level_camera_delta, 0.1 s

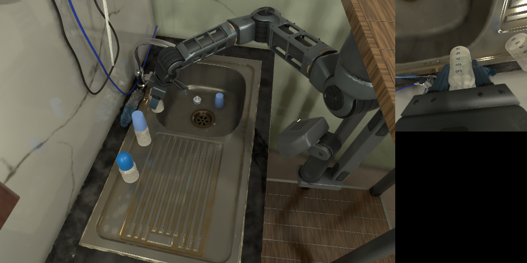R -166 797 733, -36 93 9, -20 1 -98, 51. Camera 868, 0 81 59, 100 0 0

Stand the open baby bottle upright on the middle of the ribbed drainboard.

R519491460500485498495
